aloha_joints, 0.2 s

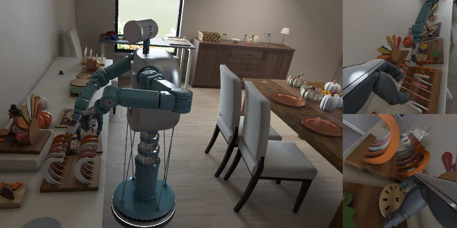R joints 68 -8 -95 66 49 -44 25, 445 186 43, 0 1 -100, 51 86 1, 92, tips 15 -8 124, 24 99 125, 6 100 125. L joints 85 115 -76 121 116 -59 -34, 320 450 283, 0 0 -100, -82 58 0, 42, tips 15 -18 124, 24 -76 126, 7 -75 125. Torso joints 325. Base. Camera 227 1535 907, -20 -88 -43, -98 17 11
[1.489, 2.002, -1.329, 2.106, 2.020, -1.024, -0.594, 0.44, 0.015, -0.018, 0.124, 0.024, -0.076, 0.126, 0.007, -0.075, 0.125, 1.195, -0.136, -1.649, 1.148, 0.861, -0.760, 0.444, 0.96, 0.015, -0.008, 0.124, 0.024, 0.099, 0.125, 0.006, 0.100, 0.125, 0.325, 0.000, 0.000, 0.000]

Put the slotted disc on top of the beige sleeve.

[1.489, 2.003, -1.328, 2.107, 2.020, -1.024, -0.593, 0.45, 0.015, -0.017, 0.124, 0.024, -0.076, 0.126, 0.007, -0.075, 0.125, 1.223, -0.110, -1.630, 1.213, 0.867, -0.803, 0.461, 0.80, 0.016, 0.004, 0.126, 0.023, 0.093, 0.126, 0.006, 0.095, 0.125, 0.325, 0.000, 0.000, 0.000]
